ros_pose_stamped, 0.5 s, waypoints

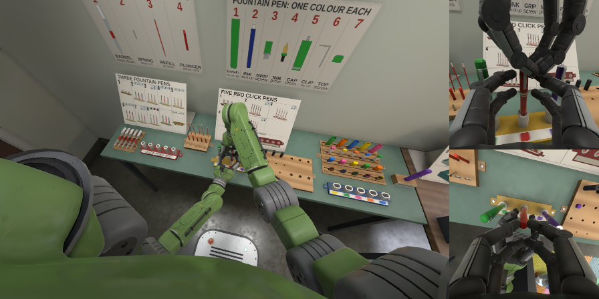R 507 67 147, 0 0 -100, 21 -98 0, 9, tips 19 -13 146, 18 12 146, -18 6 146, -18 -5 146. L 519 71 102, 99 -15 -2, -15 -99 0, 26, tips 19 21 146, 18 -21 147, -18 -21 147, -18 21 147. Base. Camera 99 16 840, 51 11 -86, 22 -98 0
right_pose: {position: {x: 0.5075, y: 0.0673, z: 0.1468}, orientation: {x: 0.995, y: 0.105, z: 0.000, w: 0.002}}
right_gripper: {position: 0.0093}
right_thumb: {thumb_x: 0.0187, thumb_y: -0.0130, thumb_z: 0.1463}
right_index: {index_x: 0.0184, index_y: 0.0122, index_z: 0.1461}
right_middle: {middle_x: -0.0184, middle_y: 0.0064, middle_z: 0.1457}
right_ring: {ring_x: -0.0184, ring_y: -0.0051, ring_z: 0.1459}
left_pose: {position: {x: 0.5186, y: 0.0714, z: 0.1017}, orientation: {x: 0.711, y: -0.054, z: 0.699, w: 0.054}}
left_gripper: {position: 0.0260}
left_thumb: {thumb_x: 0.0187, thumb_y: 0.0210, thumb_z: 0.1463}
left_index: {index_x: 0.0184, index_y: -0.0210, index_z: 0.1471}
left_middle: {middle_x: -0.0184, middle_y: -0.0209, middle_z: 0.1469}
left_ring: {ring_x: -0.0184, ring_y: 0.0208, ring_z: 0.1465}
base: {forward: 0.0000, left: 0.0000, turn_left: 0.000}

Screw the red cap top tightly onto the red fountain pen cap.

right_pose: {position: {x: 0.5068, y: 0.0673, z: 0.1468}, orientation: {x: 0.994, y: 0.111, z: 0.000, w: 0.003}}
right_gripper: {position: 0.0162}
right_thumb: {thumb_x: 0.0191, thumb_y: -0.0170, thumb_z: 0.1466}
right_index: {index_x: 0.0184, index_y: 0.0161, index_z: 0.1464}
right_middle: {middle_x: -0.0184, middle_y: 0.0104, middle_z: 0.1462}
right_ring: {ring_x: -0.0184, ring_y: -0.0090, ring_z: 0.1464}
left_pose: {position: {x: 0.4833, y: 0.0389, z: 0.1020}, orientation: {x: 0.711, y: -0.054, z: 0.699, w: 0.054}}
left_gripper: {position: 0.0243}
left_thumb: {thumb_x: 0.0187, thumb_y: 0.0207, thumb_z: 0.1463}
left_index: {index_x: 0.0184, index_y: -0.0201, index_z: 0.1465}
left_middle: {middle_x: -0.0184, middle_y: -0.0199, middle_z: 0.1459}
left_ring: {ring_x: -0.0184, ring_y: 0.0206, ring_z: 0.1466}
base: {forward: 0.0000, left: 0.0001, turn_left: 0.000}
